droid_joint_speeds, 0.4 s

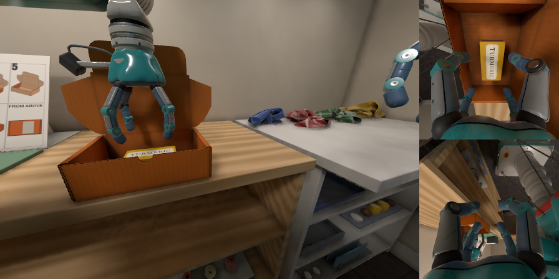R joints 58 77 -29 135 -69 81 117, 326 -206 145, 0 43 -90, -71 63 30, 47, tips 0 -30 123, 30 0 123, 0 30 123, -30 0 123. L joints 91 53 -71 113 -83 90 146, 417 149 92, 1 0 -100, 39 92 0, 87, tips 0 50 123, 50 0 123, 0 -50 124, -50 0 123. Torso joints 331. Base. Camera 171 8 162, 94 8 -33, 9 -100 0

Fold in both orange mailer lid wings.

[0.00, 0.00, 0.00, 0.00, 0.00, 0.00, 0.00, 0.63, 0.000, 0.000, 0.000, 0.000, 0.000, 0.000, 0.000, 0.000, 0.000, 0.000, 0.000, 0.000, 0.09, 0.01, 0.07, 0.08, 0.12, 0.07, 0.11, 0.32, 0.000, 0.000, 0.000, 0.000, 0.000, 0.000, 0.000, 0.000, 0.000, 0.000, 0.000, 0.000, 0.000, 0.000, 0.000, 0.000]
